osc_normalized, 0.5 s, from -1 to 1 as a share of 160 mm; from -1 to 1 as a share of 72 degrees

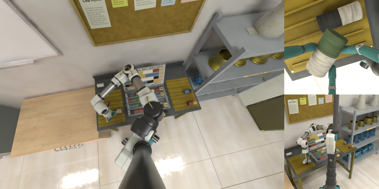R 373 -52 113, 0 1 -100, -100 8 0, 46, tips 0 -37 199, 22 14 198, -21 14 198. Base. Head -57 68. Camera 8 -54 1182, 20 -31 -93, -84 -55 0

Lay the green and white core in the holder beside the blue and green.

[-0.253, -0.459, 0.014, 0.007, -0.002, 0.465, 0.65, 0.000, 0.000, 0.000, 0.000, 0.000, 0.000, 0.000, 0.000, 0.000, 0.000, 0.000, 0.000, 0.000, 0.000]
